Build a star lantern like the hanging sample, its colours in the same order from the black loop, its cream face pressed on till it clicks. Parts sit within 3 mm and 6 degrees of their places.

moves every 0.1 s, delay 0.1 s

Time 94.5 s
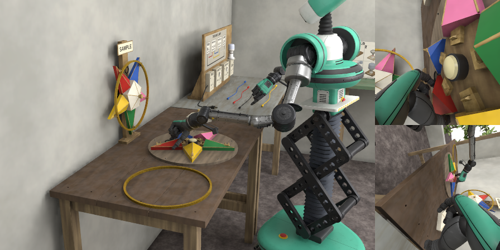C519 R595655802440577523464501407045t516506624i515588626m507543574r490540566l479539559e711609835 L484670686438576483526500403041t515493624i515419625m506455563r490458556l478458551e598628647

L500499500t499502500m500502507r500501504l501503503
Lt499499500m500501508r501503504l501502505
Lt500498500m500500506r500501505l500501503
L500498500m500499504r500500504l500500502
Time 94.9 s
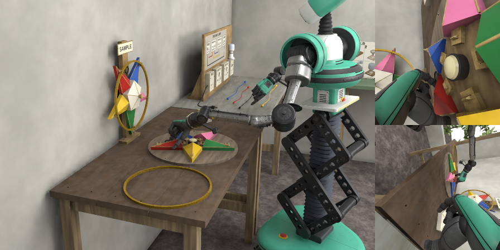C519 R595655802440577523464501407045t516506624i515588626m507543574r490540566l479539559e711609835 L484670686438576483526500403046t515496624i515412625m506457570r490459560l479461555e598628647

L500490500r500499503l501500502
L500481500r500500502l501500502
L500472500m500500501r500500502
L500468500l500500502
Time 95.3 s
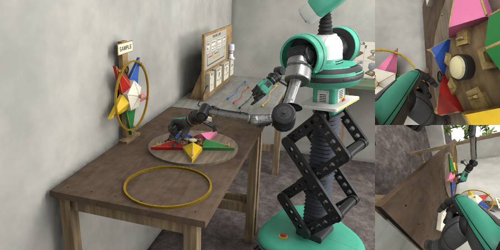C519 R595655802440577523464501407045t516506624i515588626m507543574r491540566l479539559e711609835 L484666686438576484526500403045t515494624i515412625m506456573r490459564l479461558e597627646

L500472500
L500479500e497498499
L500489500
hold
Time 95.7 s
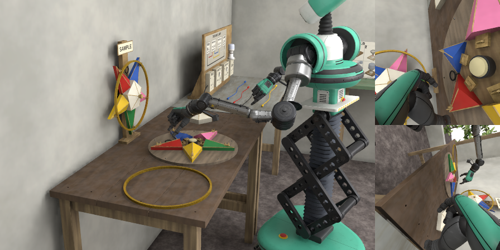C519 R595655802440577523464501407045t516506624i515588626m507543574r490540566l479539559e711609835 L484654686438576483526500403045t515494624i515412625m506456574r490459566l479461560e596624644

hold
hold
B500503502
B500509506
B500515511
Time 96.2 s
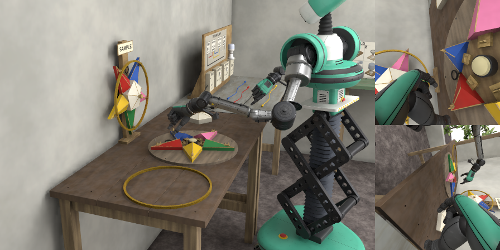C519 R594655801440577523465500406045t516506624i515588626m507543574r490540566l479539559e709609834 L483653684438576483527500404045t515494624i515412625m506456574r490459566l479461560e596625643

B500521516
B499528520
B499533524
B499538528
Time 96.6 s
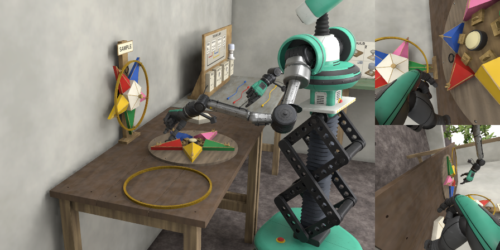C519 R582655788439577519470500404045t516506624i515588626m507543574r490540566l479539559e695609828 L479654664439576479532500405045t515494624i515412625m506456574r490459566l479461560e593625630

B498543531
B498547534
B498550537
B498553539
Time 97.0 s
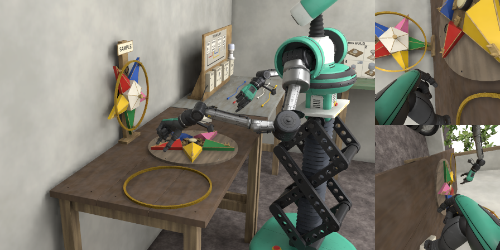C519 R566655767438577514479501402045t516506624i515588626m507543574r490540566l479539559e679609819 L474654635441576474540500409045t515494624i515412625m506456574r490459566l479461560e592625614

B497555540
B497556541
B498557541
B498557541
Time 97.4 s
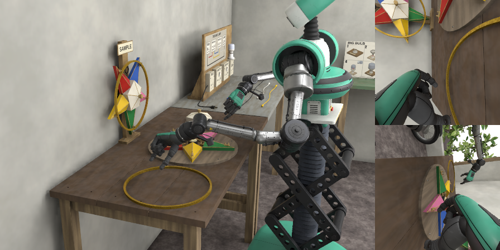C519 R548655736436577506491501400045t516506624i515588626m507543574r490540566l479539559e653609801 L472654593445576467551500414045t515494624i515412625m506456574r490459566l479461560e592625588

B497556541
B497555540
B498552538
B498549535
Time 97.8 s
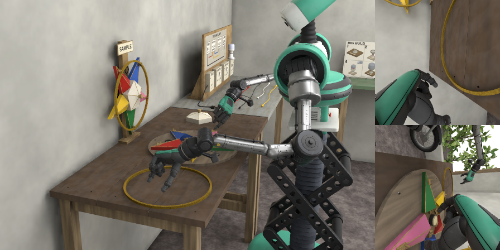C519 R533655702436577499503501400045t516506624i515588626m507543574r490540566l479539559e630609780 L475654552449576461561500421045t515494624i515412625m506456574r490459566l479461560e594625560

B498545533
B499541530
B499536526
L500498502 B499531522
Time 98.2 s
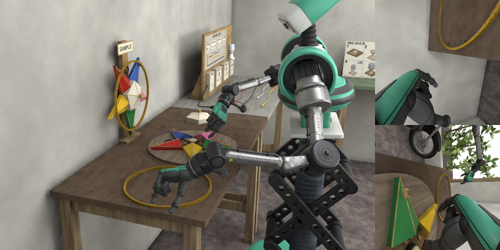C519 R524655675436577493513501401045t516506624i515588626m507543574r490540566l479539559e612609761 L481654519453577456568500427045t515494624i515412625m506456574r490459566l479461560e599625539

B499525518
B500519514
B500512509
B500506504
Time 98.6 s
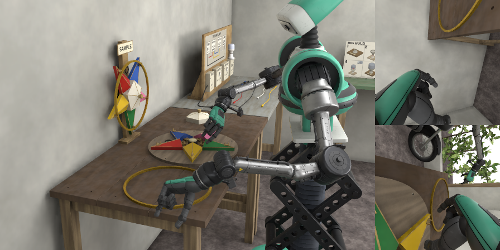C519 R521655660437577489518501402045t516506624i515588626m507543574r490540566l479539559e603609749 L485654503455577454572501431045t515494624i515412625m506456574r490459566l479461560e603625527

hold
hold
hold
hold
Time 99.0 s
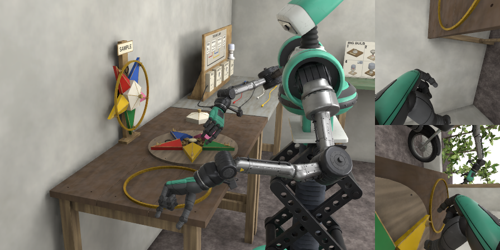C519 R520655659437577489518501402045t516506624i515588626m507543574r490540566l479539559e602609747 L486653502455576453572500431045t515494624i515412625m506456574r490459566l479461560e603625525

R491499495t499501500 L501500510500503500500t500499500i500502500
R481499490500499500500t499506500i500494500 L503500522500506500500t500493500i500507500
R471499486500498499500t500512500i500489500 L505500534500510499500t500488500i500513500
R463499482t500511500i500489500 L506500544501513499500t500488500i500512500
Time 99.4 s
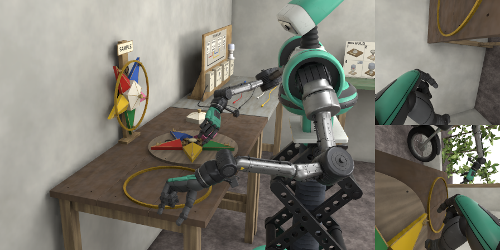C519 R515655656437577488519501402040t515509624i515584626m507543574r490540566l479539559e599611745 L487654508453576456568500427039t515490624i515417625m506456574r490459566l479461560e605625525

R456498478500498500500t500510500i500489500 L507501552501514499500t500490500i500511500
R452497475500498500500t500509500i500494500 L508501556501516499500t500492500i500505500
R450497475500498499500t500502500i500494500 L508500558501517499500t500499500i500504500
R450499475500498499500t500503500 L508501558501517499500t500498500
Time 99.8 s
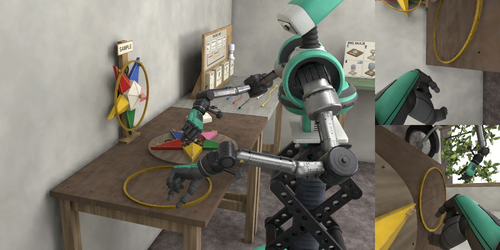C519 R495654647439578487522500402021t515522624i515572626m507543574r491540566l479539559e583615733 L490654532445577468550500413020t515478624i515429625m506456574r490459566l479461560e608625526

R452502476500498500500i500496499 L508504555501516499500i500503500
R458507479500498500500t501507498i501492498m500500498r500501499l500500498 L507508550501514499500t500493499i500507499m500500498r500500498l500500498e497504503
R470516485t500501500i500499500m500500501r500500501l501500500 L505517537501511499500t500499500i500501500m499500500r500501500l501500500e497506506
R482524491500499501500i500503501l500500501 L503525523501507499500t500500501i500498500m500500501
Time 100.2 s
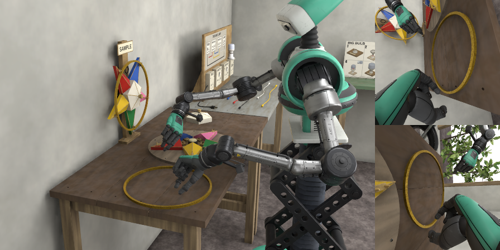C519 R476657637441579484525500403013t515526624i516565624m507543573r491540565l479539558e567614715 L493656555440578481530500405014t515474624i516434625m506456573r490459565l478461559e608626527

R492525497l500500501 L502525510t500501500r500500501l500500501
R498521500 L501521503500501500500
R500511501 L500512500
R500503501 L500504500
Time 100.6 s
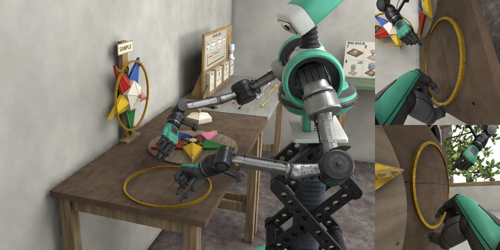C519 R473666636440579484526500403018t515524625i515570626m507543575r491540566l479539560e565616707 L494666559440579484526500403017t515475624i516431625m506456574r490460566l478461560e608628529

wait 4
L500499500
hold
hold
hold
R500501500t500504499i500497499m500500499r499500499 L500500499t500499500i500501500
R500503499t501508498i501492498m500500498r499501498l500500499 L500502499t500495499i500505499m500500498r500500499l501500499
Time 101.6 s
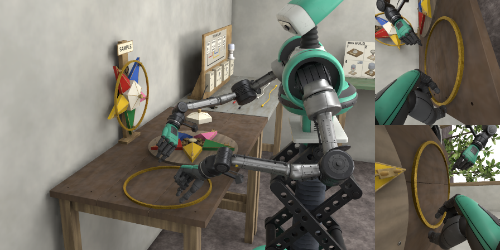C519 R473667636440578484526501403018t515524625i515570626m507543575r491540566l479539560e565616707 L494667559440579484526500403017t515475624i516431625m506456574r490460566l478461560e608628530

R500504498t500503500i500498500m499500500r500501500l501500500 L500504500t500500501i499500500m499500500r500500501l501500500
R500505498t500504500i500496500m500500499r500500499l500500499 L500504501t500496499i500504499m500500499r500500499l500500499
R501505498t500507499i500493499m500500497r500500497l500500497 L500504500t500501501i500499501m500500501r500500501l500500501
R501505498t499497500i499502500m500500501r500500501l500500501 L500504500t500497500i500502500r500500499l500499500
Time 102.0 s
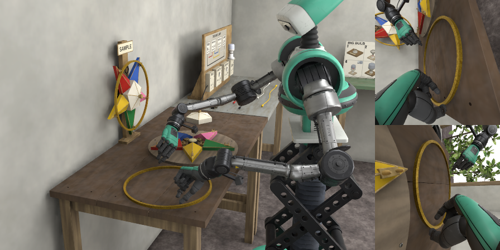C519 R473668636440578484526501403010t515529624i516565625m506543574r490540565l479539559e565617706 L494668559440579484526500403013t515473624i515433625m506457574r490460566l479461559e608629530

R500505499r500500502 L500504500t500502501i500498501r500500501l500500501
R500505499t500494501l500500502 L500504499i500499500
R500505498 L500504500
R501505498 L500504500t500501500
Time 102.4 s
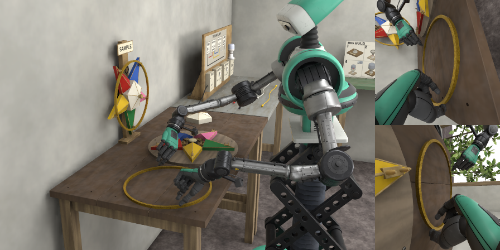C519 R473671635440578484526501403013t515527624i515567625m506543574r490540566l478539560e565618704 L493670558440579484526500403014t515473625i516433625m506457574r490460566l478461560e608629530

R501505499 L500504500
R500505500 L500504500
R500504500 L500504500
R500504500 L501504500
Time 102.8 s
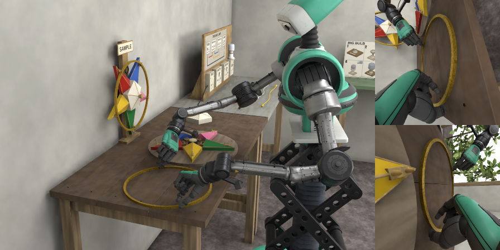C519 R473673634440578484526501403014t515526624i515567625m506543574r490540566l478539560e565618703 L493672558440579484526500403014t515474625i516433625m506457574r490460566l478461560e608629530

R500505500 L501504500
R500505500 L500505500
R500505500 L500504500
R500505500 L500504500
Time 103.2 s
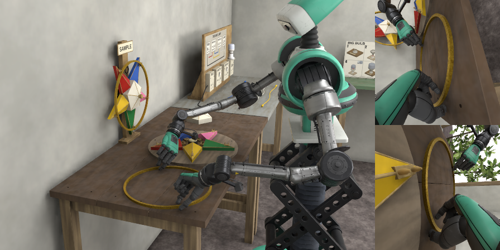C519 R473675634440578484526500403014t515526624i515567625m506543574r490540566l478539560e565619702 L493674558440579484526500403014t515474625i516433625m506457574r490460566l478461560e608630531

R500500500 L500500500
L500499500i499500500
hold
hold
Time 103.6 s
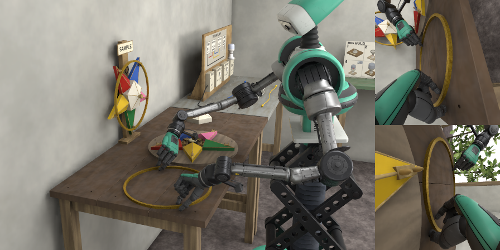C519 R473675634440578484526500403014t515526624i515567625m506543574r490540566l478539560e565619702 L494674558440579484526500403015t515474625i515433625m506457574r490460566l478461560e608630531

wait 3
Ri500501501 L500501500
L500503500
L500504500
R500500500 L500500500
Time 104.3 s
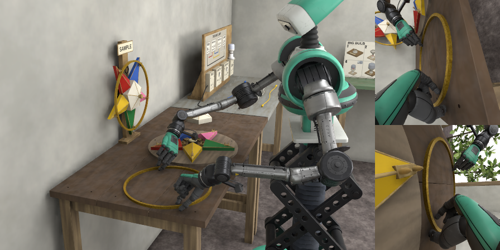C519 R473675634440578484526501403014t515526624i515567626m506543574r490540566l478539560e565619702 L493674558440578484526500403015t514474625i515433625m506457574r490460566l478461560e608630531

hold
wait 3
Ri500500499
Rt500503500i501495499 Lt501496500i501503500
Rt500504500i501494500 Lt501494500i501505500
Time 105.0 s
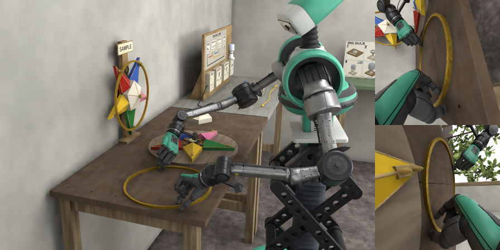C519 R473675634440578484526500403014t515526624i515567625m506543574r490540566l478539560e565619702 L493674558440579484526500403014t515474625i515433625m506457574r490460566l478461560e608630531

R500501500t500504500i500496500
Rt500504500i500495500 L500501500t500495500i500505500
Rt500503500i501494500 Lt500495500i500505500
Rt500504500i501494500 Lt500495500i500506500
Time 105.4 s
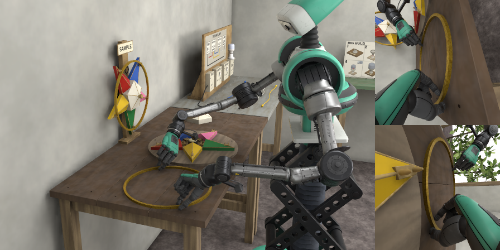C519 R473675634440578484526500403007t515531624i515563626m506543574r490540566l478539560e565619702 L494674558440578484526500403006t515468625i515437626m506457574r490460566l478461560e608630531

Rt500504500i501493499 Lt500495500i501507500
Rt500504500i501492499 Lt500495500i501508500
Rt500504500i501493499 Lt500495500i501509499
Rt499500500i501494499 Lt500498499i501506498
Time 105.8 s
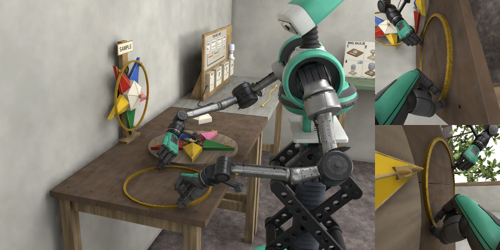C519 R473675634440578484526500403000t515535624i516557626m506543574r490540566l478539560e565619702 L493674559440578484526500403000t515462625i516442627m506457574r490460566l478461560e608630531

Rt500502499 Lt501494497i502509496m500500498r500500498l501500498
Rt500507498i501492497m500500497r500500498l501500498 Lt501491496i502512495m500500497r500500497l501500497
Rt501509497i502491496r500500497 Li502511496m500500497r500500497
Ri502490497m500500497r500500497l501500497 Lm500500497r500500497l501500497
